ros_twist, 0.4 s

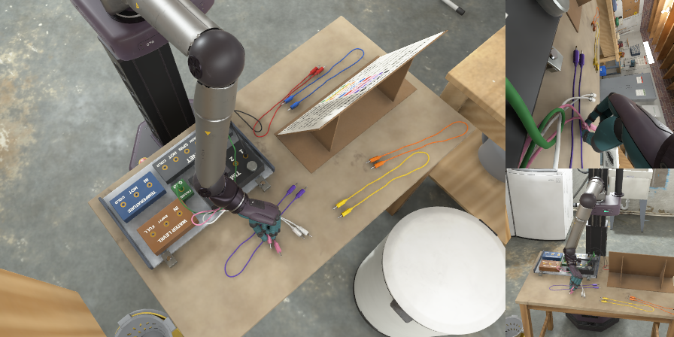R 616 -64 3, 53 -26 -81, 52 85 7, 2, tips 14 34 124, 16 56 125, 7 45 63, -10 43 56, -22 41 51. Base. Camera 845 -233 1149, -33 21 -92, 63 77 -5

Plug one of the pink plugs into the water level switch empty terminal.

twist: {linear: {x: 0.000, y: 0.001, z: -0.001}, angular: {x: 0.00, y: 0.00, z: 0.00}}
gripper: {position: 0.005}
thumb: {thumb_x: -0.002, thumb_y: -0.025, thumb_z: 0.007}
index: {index_x: -0.006, index_y: 0.040, index_z: 0.008}
middle: {middle_x: 0.000, middle_y: -0.003, middle_z: 0.023}
ring: {ring_x: 0.000, ring_y: -0.009, ring_z: 0.021}
little: {little_x: -0.001, little_y: -0.002, little_z: 0.012}
cmd_vel: {linear: {x: 0.000, y: 0.000}, angular: {z: 0.000}}
